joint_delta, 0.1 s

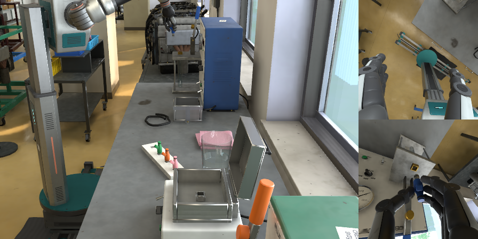R joints 115 12 -119 67 -71 61 142, 699 -27 408, 38 9 -92, 0 99 10, 16, tips 0 -16 144, 23 14 146, 0 18 147, -23 14 146. L joints 125 47 -100 106 -63 98 -31, 436 216 514, 0 0 -100, 0 -100 0, 126, tips 0 76 145, 23 -74 147, 0 -74 147, -23 -74 147. Torso joints 815. Base. Camera -466 -2081 735, 47 80 -37, 86 -51 0

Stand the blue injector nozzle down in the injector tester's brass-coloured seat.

R501503500503500499500485t500503499i500501499m500493498r500501499 L500498500500500500502500 B506512504
